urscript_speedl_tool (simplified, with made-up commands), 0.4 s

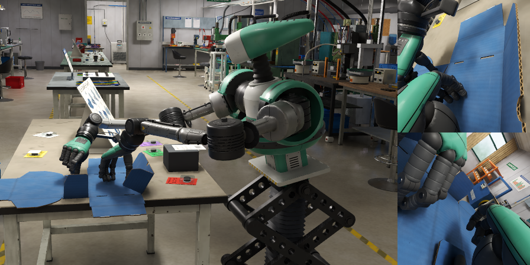R -394 472 1516, -25 90 -36, 5 -35 -93, 27, tips 16 18 107, 16 76 107, 6 44 74, -10 40 66, -21 39 60. L -243 478 1511, -1 100 0, 75 1 -66, 63, tips 14 -6 123, 21 -83 125, 4 -84 125, -13 -86 122, -27 -88 109. Base. Camera 494, 1 20 98, 100 -3 0

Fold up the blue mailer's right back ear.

right: speedl(in_tool([-0.030, -0.023, -0.061, 0.03, -0.03, -0.15]), a=5)
right: rq_move(206)
right: set_thumb([0.000, 0.004, 0.000])
right: set_index([0.001, -0.014, 0.000])
right: set_middle([0.000, 0.000, 0.000])
right: set_ring([0.000, 0.000, 0.000])
right: set_little([0.000, 0.000, 0.000])
left: speedl(in_tool([0.000, 0.000, 0.000, 0.00, 0.00, 0.00]), a=5)
left: rq_move(95)
left: set_thumb([0.000, 0.000, 0.000])
left: set_index([0.000, 0.000, 0.000])
left: set_middle([0.000, 0.000, 0.000])
left: set_ring([0.000, 0.000, 0.000])
left: set_little([0.000, 0.000, 0.000])
set_base([0.000, 0.000, 0.000])
